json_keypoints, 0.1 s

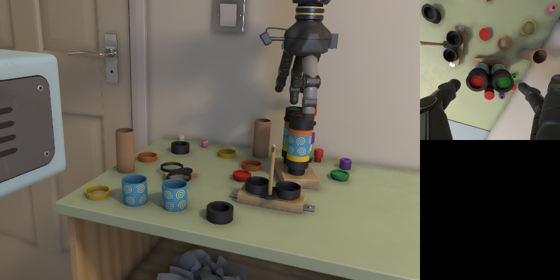R 872 -114 962, -1 0 -100, 90 44 -1, 126, tips 0 -76 176, 30 123 158, 0 73 178, -30 123 158. Camera -14 -318 1144, 86 42 -30, 44 -90 3
{"arm": {"points": [872.5, -113.3, 1081.6, 806.4, -145.7, 962.0, 937.3, -81.8, 961.1], "thumb": [0.0, -75.9, 175.6], "index": [30.3, 123.3, 158.3], "middle": [0.0, 73.1, 178.2], "ring": [-30.3, 123.3, 158.3]}}

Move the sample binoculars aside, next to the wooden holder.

{"arm": {"points": [872.5, -113.2, 1066.4, 806.4, -145.8, 946.7, 937.7, -81.7, 946.0], "thumb": [0.0, -76.0, 175.5], "index": [30.3, 125.0, 156.7], "middle": [0.0, 72.6, 178.7], "ring": [-30.3, 125.0, 156.7]}}
